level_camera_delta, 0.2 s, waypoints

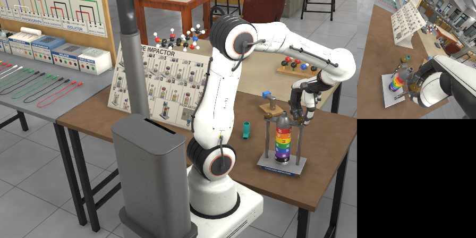R 386 847 1351, -1 100 0, -33 0 94, 22, tips 22 45 176, 34 88 178, 9 89 178, -14 60 84, -30 58 76. Base. Camera 1083, -4 52 85, 100 7 0

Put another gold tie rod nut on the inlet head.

R500501500500500500485t500505499i500498499m500498499r500499500l501500500 B500500500
